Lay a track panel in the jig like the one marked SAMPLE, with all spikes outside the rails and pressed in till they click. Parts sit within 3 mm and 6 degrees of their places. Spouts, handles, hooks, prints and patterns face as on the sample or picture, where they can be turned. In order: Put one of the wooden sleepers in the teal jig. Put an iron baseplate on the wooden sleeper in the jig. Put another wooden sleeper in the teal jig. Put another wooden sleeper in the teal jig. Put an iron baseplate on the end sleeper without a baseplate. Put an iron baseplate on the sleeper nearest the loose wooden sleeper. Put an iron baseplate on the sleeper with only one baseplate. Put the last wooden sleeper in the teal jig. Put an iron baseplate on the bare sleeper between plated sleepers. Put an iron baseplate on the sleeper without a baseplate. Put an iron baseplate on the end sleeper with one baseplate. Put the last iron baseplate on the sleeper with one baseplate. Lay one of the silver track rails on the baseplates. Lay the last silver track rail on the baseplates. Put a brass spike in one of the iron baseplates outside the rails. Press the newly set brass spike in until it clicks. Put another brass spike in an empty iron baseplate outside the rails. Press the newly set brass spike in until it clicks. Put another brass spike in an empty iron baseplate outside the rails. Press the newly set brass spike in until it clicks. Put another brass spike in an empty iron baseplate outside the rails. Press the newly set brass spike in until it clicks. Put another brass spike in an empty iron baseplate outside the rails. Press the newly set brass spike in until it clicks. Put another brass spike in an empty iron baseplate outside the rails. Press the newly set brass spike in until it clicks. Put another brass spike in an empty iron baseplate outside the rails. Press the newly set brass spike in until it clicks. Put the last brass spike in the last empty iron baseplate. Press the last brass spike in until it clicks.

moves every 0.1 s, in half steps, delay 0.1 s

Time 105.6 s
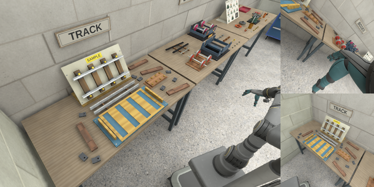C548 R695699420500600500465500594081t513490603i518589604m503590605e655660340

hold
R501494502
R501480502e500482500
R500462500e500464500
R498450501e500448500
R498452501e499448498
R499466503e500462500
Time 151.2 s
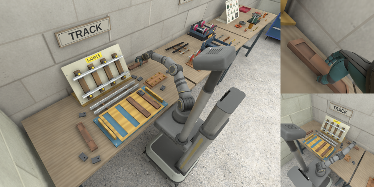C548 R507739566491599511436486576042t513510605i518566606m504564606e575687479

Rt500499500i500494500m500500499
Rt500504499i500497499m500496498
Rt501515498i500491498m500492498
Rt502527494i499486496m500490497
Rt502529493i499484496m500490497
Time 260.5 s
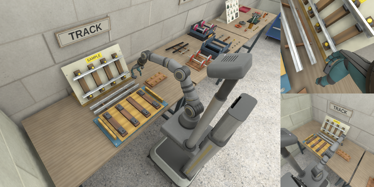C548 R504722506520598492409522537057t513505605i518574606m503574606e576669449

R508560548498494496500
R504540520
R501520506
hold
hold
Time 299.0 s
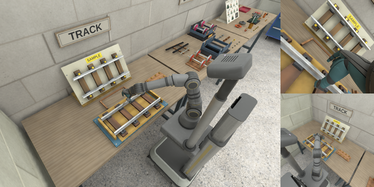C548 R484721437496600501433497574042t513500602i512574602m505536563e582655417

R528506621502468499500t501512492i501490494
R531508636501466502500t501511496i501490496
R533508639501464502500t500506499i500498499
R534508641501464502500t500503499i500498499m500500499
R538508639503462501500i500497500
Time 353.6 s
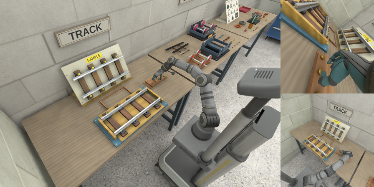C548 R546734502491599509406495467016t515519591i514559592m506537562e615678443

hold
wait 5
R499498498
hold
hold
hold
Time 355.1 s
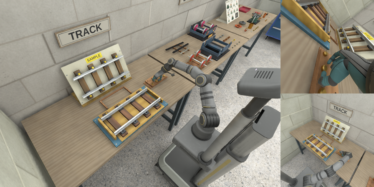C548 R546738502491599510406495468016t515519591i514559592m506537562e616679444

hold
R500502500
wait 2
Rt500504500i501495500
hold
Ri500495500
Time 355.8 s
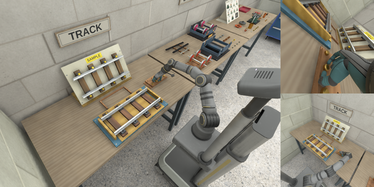C548 R547739502491599510406495468014t514520590i515557592m506537562e616680444

Rt500503500i500495500
Ri500495500
Rt500502500i501495500
Rt500499499i500499499
Rt500502499i501497498m500500498
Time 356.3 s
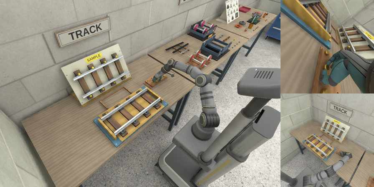C548 R546739502491599510406495468008t514523591i515552592m506537562e616680444

Rm500500497
hold
R500496500m500500497
R500492500t500502499i500497499m500500497
R500482500
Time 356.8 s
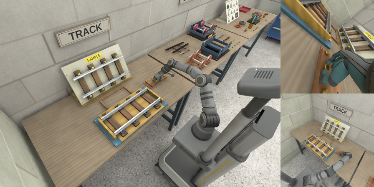C548 R547739502491599510406495468007t514524590i515551591m506537558e616680444

R500470500
R499452494500496500500m500500499
R496434484500492500500
R489422463500488500500
R480420431500486500500i501496498
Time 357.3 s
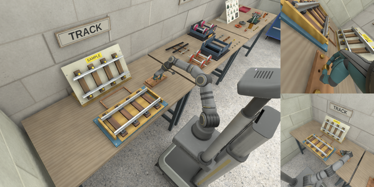C548 R546729500491599510407495465007t514525590i515552592m506537556e615677442

R472430399500484500500m500501499
R466446377500484500500
R462464365500482500500t501502499
R462480361500482500500m500500499
R461490359497482499500
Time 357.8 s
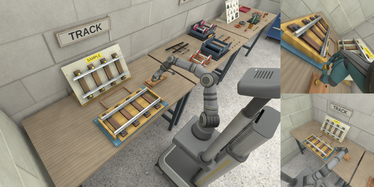C548 R540719480490599509411495455007t515525590i515552592m506538555e617666432

R461496359497482499500
R461498359497482499500
R461500359500482500500
R460502357500482500500
R460504357500480500500
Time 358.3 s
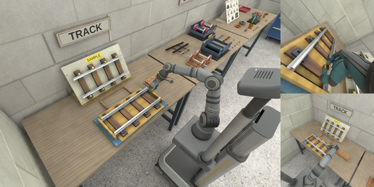C548 R532718451489599508417495444007t515525590i515552592m506537555e617657418

R461508359498480501500
R463516363498482501500
R465524375498484501500
R471536393500486500500
R478542423500488500500
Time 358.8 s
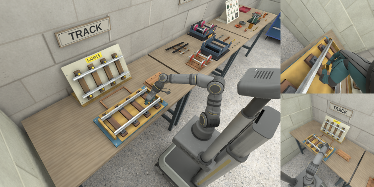C548 R524721423488599506425495434007t515525590i515552592m506537555e615654408

R487544452500490500500
R493536479
R499522494
R500510500
hold
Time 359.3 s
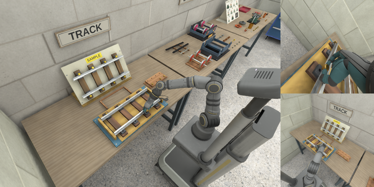C548 R521729415488599506428495430007t515525590i515552592m506537555e613655409

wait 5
R502498504
hold
hold
hold
hold
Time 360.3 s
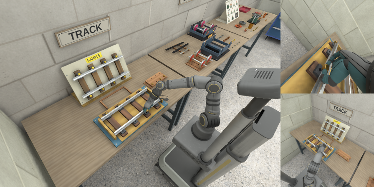C548 R521729415488599506428495430007t515525590i515552592m506537555e613655409

R498506501
R496512502
R496518502
R499516503
R501516502
R501514502
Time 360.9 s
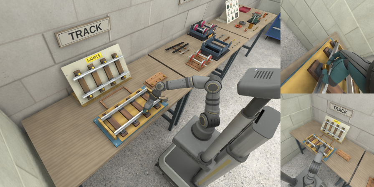C548 R521732415488599506428495430007t515525590i515552592m506537555e612655411

R501510502
hold
Rt499503499
hold
hold
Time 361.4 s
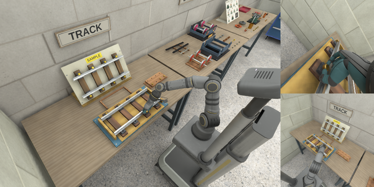C548 R521733415488599506428495431007t515525590i515552592m506537555e612656412

R501500502t500501499i500498499
Rt501500500i500499500
Rt501499500i500501500
Rt500498500i500502500
R500496500t500497500i500502500
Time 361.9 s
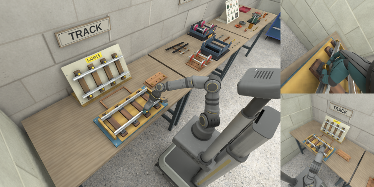C548 R521733415488599506428495430009t515524591i515553592m506537555e612656412

R500492500t500496500i500503500
R497482499t499496500i499505500m500499503
R496476497t499498500m500500505
R489478488m500499506
R484488479m500500505
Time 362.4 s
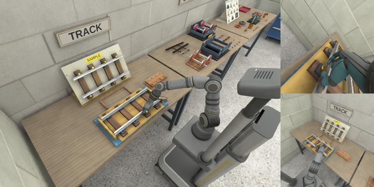C548 R521731415488599506428495430016t515519591i514558592m506537558e612655411

R484498479
R488508486
R494516494
R499524498
R500526500
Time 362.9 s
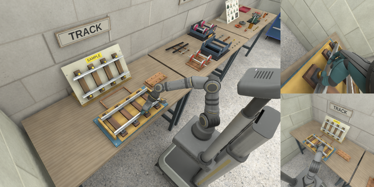C548 R518731411488599506428495430015t514520590i514559592m506537562e611656411

R500530500
Rt500499502
hold
Rt500497505
hold
Rt501496506
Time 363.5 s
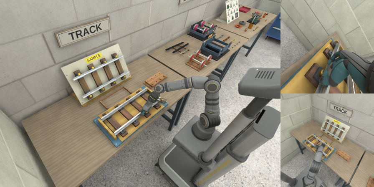C548 R519732412488599507428496431013t513522587i514559592m506537562e610656412

Rt501495507
R495514498
R496496500t501494507
R497482504496500502500t501494507
R502472512496502502500
R515468535498508501500
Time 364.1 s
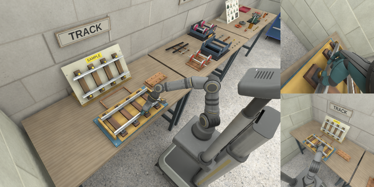C548 R518731411489599506428496431015t514520591i514559592m506537562e610656411

R529472569498516501500t500500499
R543480599498522501500t500503497
R553488621500526500500t500503496
R558494630500528500500
R558496635500530500500
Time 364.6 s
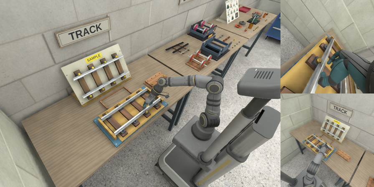C548 R524726425489599506421495439017t514518592i514559592m506537562e614654409

R558498635500530500500
R558500635500530500500
R558500635502530499500
R558502635502530499500
R558500635502530499500e520518548
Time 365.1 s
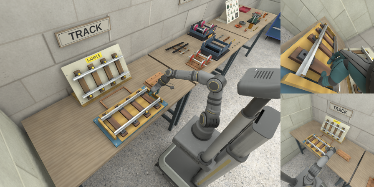C548 R536726452490599508410495456016t514519591i514559592m506537562e618655413

R558500635500530500500
R558500635500530500500
R558500635500530500500
R557500633502530499500
R557502633502530499500
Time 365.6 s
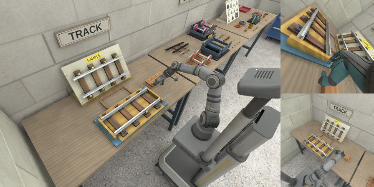C548 R549726482492599510403495478016t514519591i514559592m506537562e622661426

R557504633500530500500
R557510633500530500500
R556516631501530502500
R553528626502530499500
R544538604502526499500
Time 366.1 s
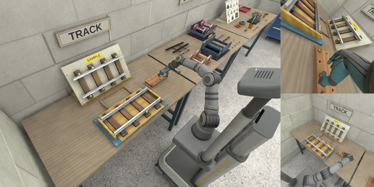C548 R561727509494599511400495499016t514519591i514559592m506537562e622671438

R530546570502520499500
R516540537
hold
R503510505
R501502502500502500500
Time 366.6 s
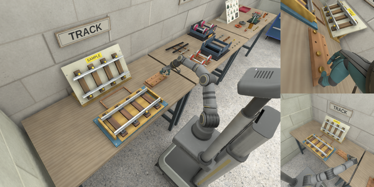C548 R566735521496599512401495510016t514519591i514559592m506537562e622677443

hold
hold
R499510498
R498520496501502502500
R499526498
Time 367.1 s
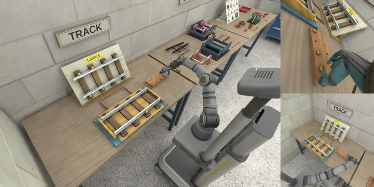C548 R566736521496599512401495511016t514519591i514559592m506537562e622677443

R499522498
R500514500
hold
hold
hold
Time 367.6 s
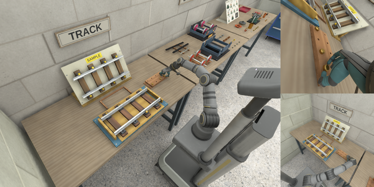C548 R566739521496599513401494511016t514519591i514559592m506537562e622677444

Rt500502500i501497500
Rt500504500i501495500
Rt500504500i501495500
Rt500504500i500495500
Rt500503500i500495500
Ri500495500
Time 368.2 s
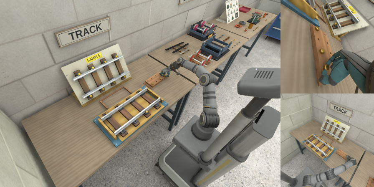C548 R566739521496599513401494511009t514523591i515553592m506537562e622678444

Rt500499499i501499499
Rt500501498i501497497m500500499
Rt500502498m500500497
Rt500504499i500496499
R500498500m500500497
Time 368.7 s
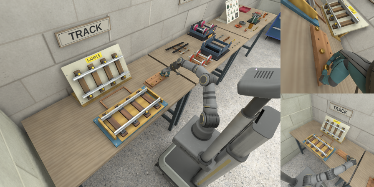C548 R566739521496599513401494511008t514524590i515551591m506537560e622678444

R500494500m500500497
R500488500i501496498
R500476500m500500497
R499464498500498500500
R497444490500492500500
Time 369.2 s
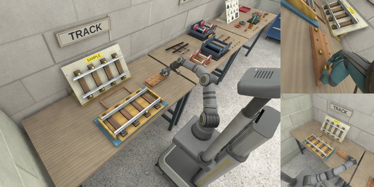C548 R566737521496599513401494511007t514524590i515551592m506537556e622677443

R495428478500484500500
R487420448500474500500
R478424419499468498500
R470440391499464498500
R464456373499464498500
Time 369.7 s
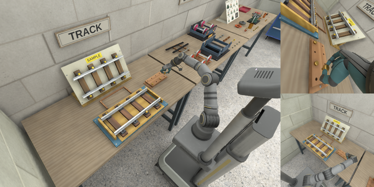C548 R563723512494599512400495497007t514524590i515551592m506537555e622672439

R462474365500464500500
R462484361500462500500
R461494359498462501500
R463498358497462499500
R463500358497464499500
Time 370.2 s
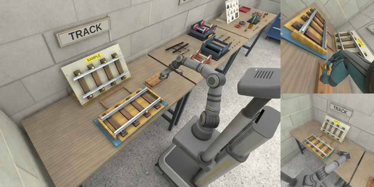C548 R555718482491599511405495469007t514524590i515551592m506537555e623659422

R463502358499464498500
R461504359500464500500
R461506359498462501500
R462512361498462501500
R463520367497464499500
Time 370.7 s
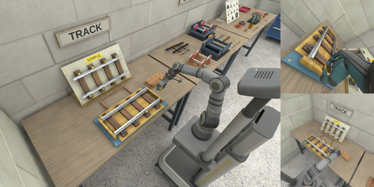C548 R547719455489599508415495448007t514524590i515551592m506537555e621654410

R468532385499468498500
R477540408500472500500
R485544440498480501500
R492542468498486501500
R496530489
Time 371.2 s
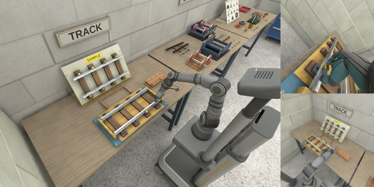C548 R542726435488599506427495432007t514524590i515551592m506537555e618652403

hold
R500504500
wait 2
R499506503
R499510503
R498516501
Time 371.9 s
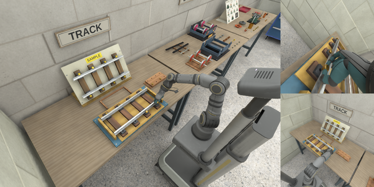C548 R541729434488599505428495430007t514524590i515551592m506537555e618653405

R498516501
R498516501
R501514502
R501510502
hold
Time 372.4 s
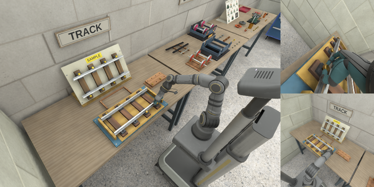C548 R541732434488599505428495430007t514524590i515551592m506537555e618653408

hold
hold
Rt501502499i500497499m500501499
R501502502t500501500i500499500m500500499
R501500502t500499500i500501500m500499500
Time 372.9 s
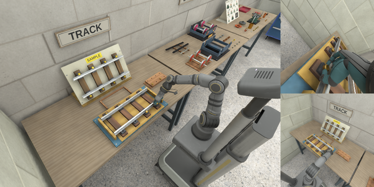C548 R541733434488599505428495430007t515524591i515551592m506537555e618653408

Rt499498500i500501500m500499501
R498494501t499498500i500502500
R498490501t499497500i500502500
R497484499t499495500i499506499m500500501
R498478496t500497500m500500504
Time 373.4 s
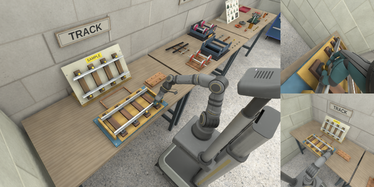C548 R541732434488599505428495430011t514521591i515554592m506536555e618653408

R489480488t500499500m500500505
R481488478m500500505
R481500478
R488508486m500500502
R494516494
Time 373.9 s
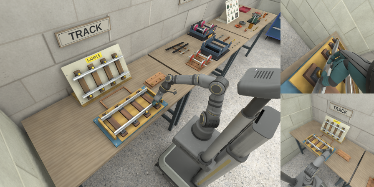C548 R538730431488599505428495431016t514519591i514559591m506536561e618653406

R497524499
R500526500
R500528500
R498526501t501499502
hold
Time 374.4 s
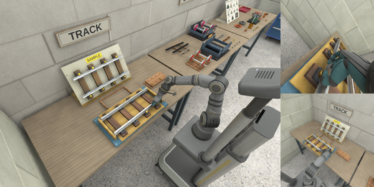C548 R539732431488599506428495431014t513521587i514559591m506536562e617653407

Rt502497504
hold
Rt502496505
Rt502495506
R496512497
R496496497t502495507
R499480503t502494507
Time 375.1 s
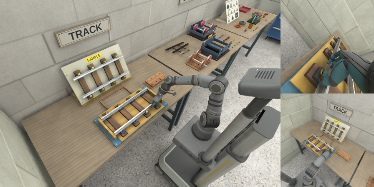C548 R538732431489599506428496431014t513521587i514559591m506536562e617653407

R501470511498502501500t502494507
R509466536498506501500
R515472572499512503500t500501499
R524482606498516501500t499504496
R528490629500518500500
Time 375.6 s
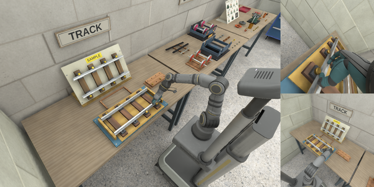C548 R539727437488599506426495433019t515516594i514559591m506536562e618654408

R531494638500520500500e515528576
R531498643500522500500
R534500644500522500500
R533500642500522500500
R530500641502522499500
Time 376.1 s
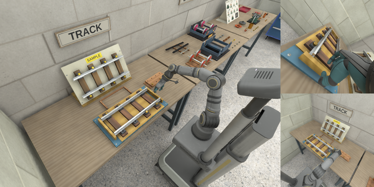C548 R545726462489599506418494443016t514519591i514559591m506536562e620659421

R530502641502522499500
R530506641503522501500
R532510640501522502500
R530518637501520502500
R529526630502520499500
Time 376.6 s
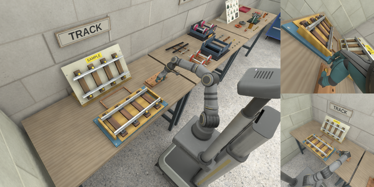C548 R551726491490599508410495456016t514519591i514559591m506536562e620669436

R523538608502518499500
R516544574502514499500
R509540541
hold
hold
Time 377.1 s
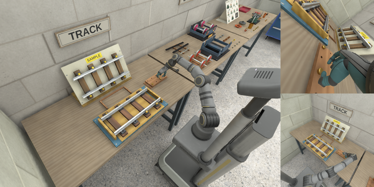C548 R556734511491599509406495466016t514519591i514559591m506536562e616684447

hold
R500500500500502500500
hold
hold
R499510498
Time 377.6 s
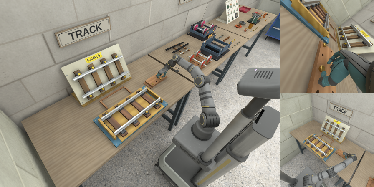C548 R556735512491599510406495468016t514519591i514559591m506536562e616685448

R499520498
R499524498
R499522498
hold
hold
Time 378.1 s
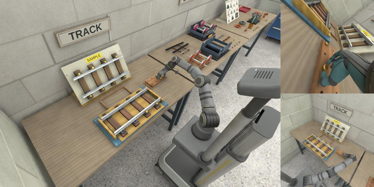C548 R556739511491599510406495468016t514519591i514559591m506536562e617685448

R502502499
hold
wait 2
Rt500504500i500495500
hold
hold
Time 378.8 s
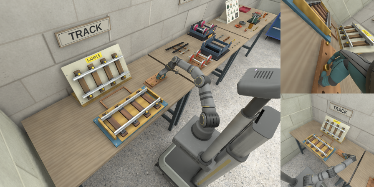C548 R556739511491599510406495468015t514520591i514558591m506536562e617685448

Rt500503500i500495500
Ri500495500
Rt500502500
Rt500499499i500499499
Rt500502498i500498498m500500499
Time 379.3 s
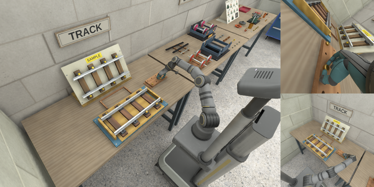C548 R556739511491599510406495468008t514523591i515552592m506536562e617685448

Ri501497498m500500497
Rt501504499i501496499
R500496500m500500497
R500492500m500500497
R500482500
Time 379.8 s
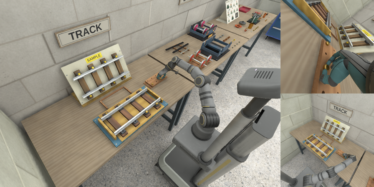C548 R556739511491599510406495468007t515524590i515551592m506536559e617685448

R500472500t500503498i500496498m500500497
R497456495
R490438482501496502500
R480430459501494502500
R465434428500490500500t500503499m500501499
